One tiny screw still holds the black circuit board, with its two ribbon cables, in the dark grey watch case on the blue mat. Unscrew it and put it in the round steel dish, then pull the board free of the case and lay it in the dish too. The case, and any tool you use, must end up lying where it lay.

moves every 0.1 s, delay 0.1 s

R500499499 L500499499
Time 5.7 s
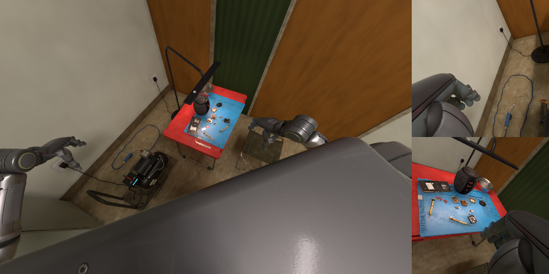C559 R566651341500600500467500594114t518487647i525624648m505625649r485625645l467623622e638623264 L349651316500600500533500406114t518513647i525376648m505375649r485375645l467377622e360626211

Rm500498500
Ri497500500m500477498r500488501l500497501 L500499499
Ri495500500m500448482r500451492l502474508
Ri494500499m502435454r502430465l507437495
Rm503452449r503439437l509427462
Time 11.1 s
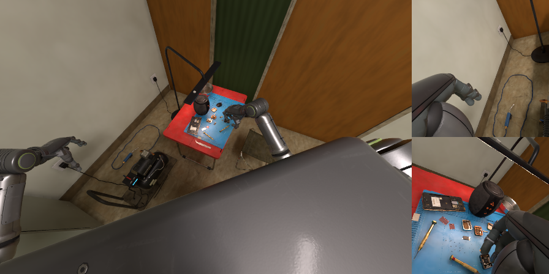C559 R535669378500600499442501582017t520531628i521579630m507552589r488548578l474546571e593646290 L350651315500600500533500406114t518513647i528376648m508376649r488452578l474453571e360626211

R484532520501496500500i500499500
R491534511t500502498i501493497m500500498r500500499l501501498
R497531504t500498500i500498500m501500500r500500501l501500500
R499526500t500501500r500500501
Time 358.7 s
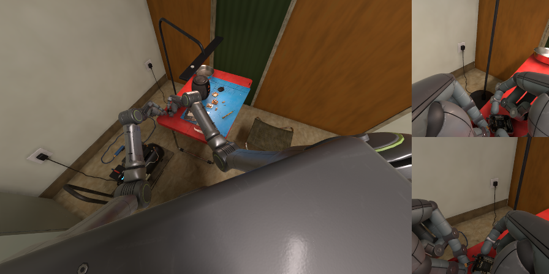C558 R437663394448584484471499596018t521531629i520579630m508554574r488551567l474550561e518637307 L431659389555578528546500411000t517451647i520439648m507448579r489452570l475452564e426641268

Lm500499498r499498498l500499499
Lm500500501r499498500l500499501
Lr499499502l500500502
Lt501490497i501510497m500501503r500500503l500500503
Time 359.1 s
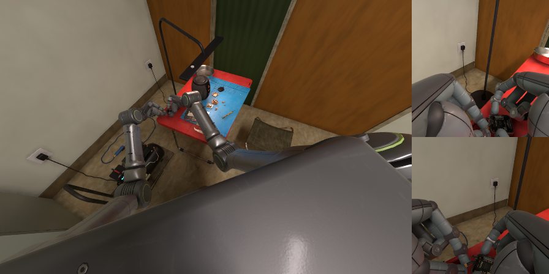C558 R437663394448584484471499596018t521531629i520579630m508554574r488551567l474550561e518637307 L431659389555578528546500411000t518453646i521437649m507447578r488450569l474451562e426641268

Lt500502501i499499501m500501510r500502509l501502508
Lt500501501i502494501
Lt500501501i502494501
Li502494501r500500502
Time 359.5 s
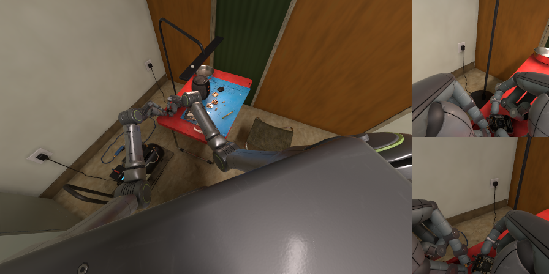C558 R437663394448584484471499596018t521531629i520579630m508554574r488551567l474550561e518637307 L431659389555578528546500411000t518454647i521435649m507449587r488452577l475453570e426641268

Li502495501
Li502495501
Lt500499500i502495500
Li502495500
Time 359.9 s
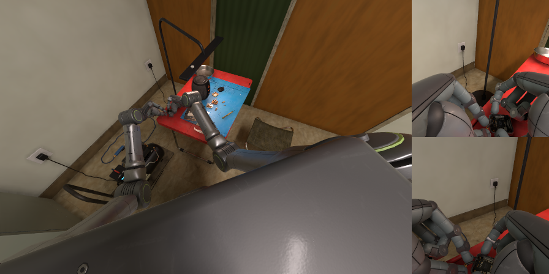C558 R437663394448584485471499596018t521531629i520579630m508554574r488551567l474550561e518637307 L431659389555578528546500411000t518453648i524431650m507449588r488452578l475453571e426641268

Li502496500
Li502496500
Li501495500
hold
Li498494500
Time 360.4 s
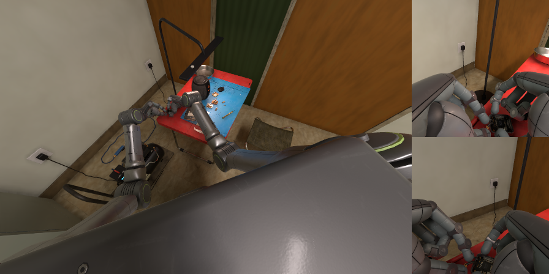C558 R437663394448584485471499596018t521531629i520579630m508554574r488551567l474550561e518637307 L431659389555578528546500411000t518453648i526429648m507449588r488452578l475453571e426641268

Li498492501
Li498490502
Li498493502
Li500499501
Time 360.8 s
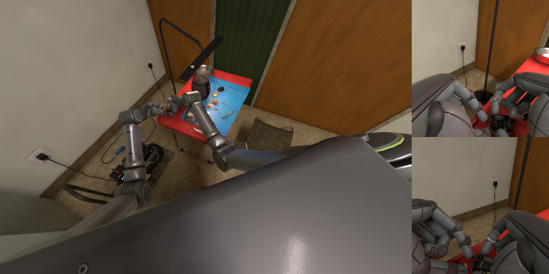C558 R437663394448584485471499596018t521531629i520579630m508554574r488551567l474550561e518637307 L431659389555578528546500411000t518453648i524420649m507449588r488452578l475453571e426641269

Li501504500
Li502505500
L501499499503503502500i501506499
L501498500508507505500i501507499
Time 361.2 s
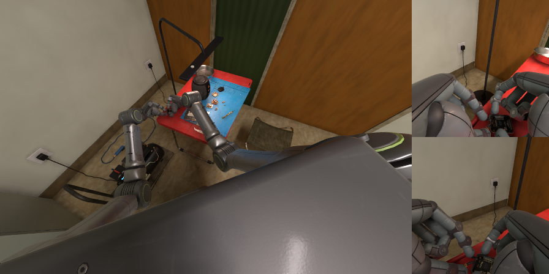C558 R437663394448584485471499596018t521531629i520579630m508554574r488551567l474550561e518637307 L431659389555578528546500411000t518453648i524422650m507449588r488452578l475453571e426641268

L501498500512510507500i501507498
L501497500514512507500
L502497499515512507500i500504498
L502498499515513507500i499502499
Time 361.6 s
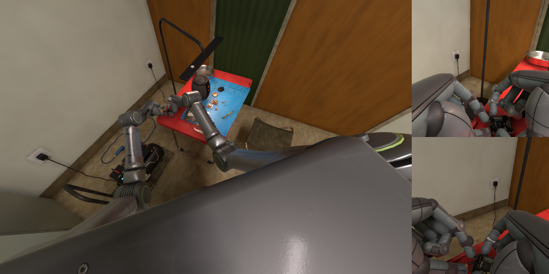C558 R437663394448584484471500596018t521531629i520579630m508554574r488551567l474550561e518637307 L431658389553579532537513408000t518453648i526427649m507449588r488452578l475453571e425642266

L502498499515513508500i498501499
L501498499515513508500i497500500
L501498499515513508500i498499500
L501498499515513508500
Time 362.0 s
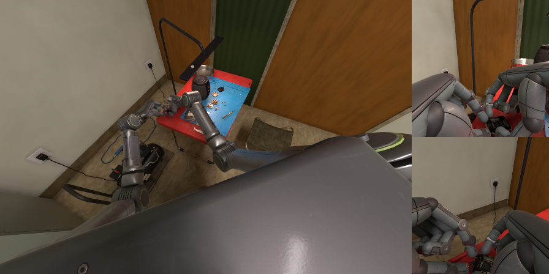C558 R437663394448584484471500596018t521531629i520579630m508554574r488551567l474550561e518637307 L432658389551578537524528407000t518453648i524426649m507449588r488452578l475453571e423643264

L501497499516513507500i501499501
L501498499516513507500
L501498499515513507500
Rt499521490 L501498499515512508500i501500500
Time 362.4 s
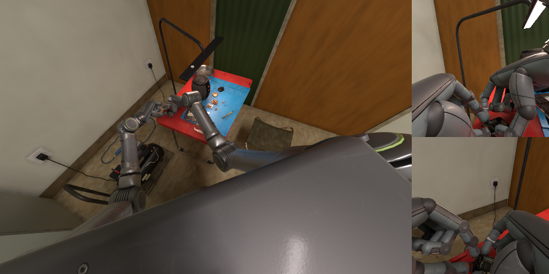C558 R437663394448584484471500596018t521531629i520579630m508554574r488551567l474550561e518637307 L432657389550575543506546412000t518453648i524424650m507448588r488452578l475453571e419644262

L501498500515512508500
L501498499515513508500
L501498499515513507500
L501498499515513507500
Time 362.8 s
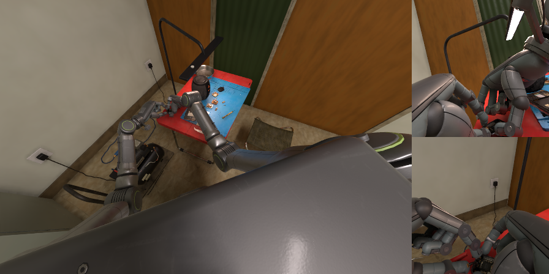C558 R437662394448584484471500596018t520531629i520579630m508554574r488551567l474550561e518637307 L432657390550572548490559420000t518453648i525425650m507448588r488452578l475453571e416643263

L502498499515513507500
L501498500515513508500
L501499499515513508500
L501499499515513508500
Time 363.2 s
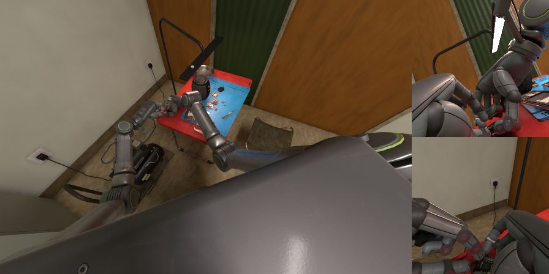C558 R437662394448584484471500596018t520531629i520579630m508554574r488551567l474550561e518637307 L433657390551569551477569431000t518453648i525425650m507449588r488452578l475453571e413642264

L501500499515513508500
L501499499515513508500
L501499499515513508500
L501500498515513508500
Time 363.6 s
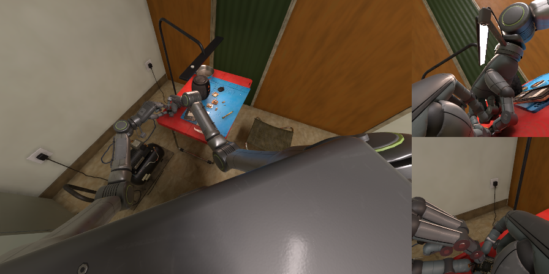C558 R437662394448584484471500596018t520531629i520579630m508554574r488551567l474550561e518637307 L433657390553564555460576449000t518453648i525425650m507449588r488452578l475453571e408639268

L501500498515513508500
L501500498515513508500
L501500498515513508500
L501500498515513508500
